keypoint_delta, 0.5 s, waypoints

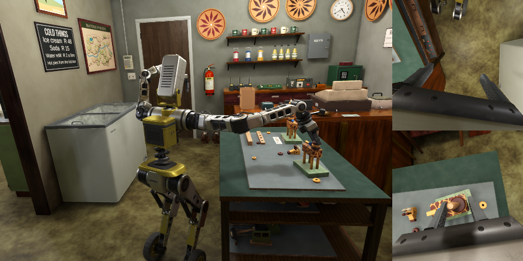R 581 444 1148, 50 87 0, 0 0 -100, 48. L -130 266 1908, 0 100 0, -86 0 52, 110. Base. Camera 635, -1 30 95, 100 5 0

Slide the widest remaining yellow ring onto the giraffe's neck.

R475469497 L500500500 B500500500
